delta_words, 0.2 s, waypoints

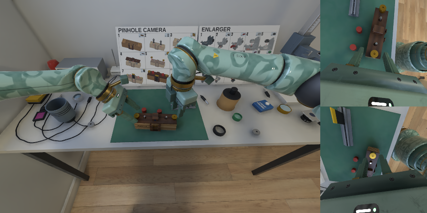R 64 362 295, 0 100 1, 42 1 -91, 33. L -100 398 307, 61 80 -2, -4 0 -100, 56. Base. Head 2 49. Camera 473, 0 76 66, 100 0 0

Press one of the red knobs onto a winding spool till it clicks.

R right 11 up 19 near 1 tipaway 4 ccw 14 tipleft 2 L left 3 up 17 away 24 ccw 2 tipleft 3 close 16 B500500500
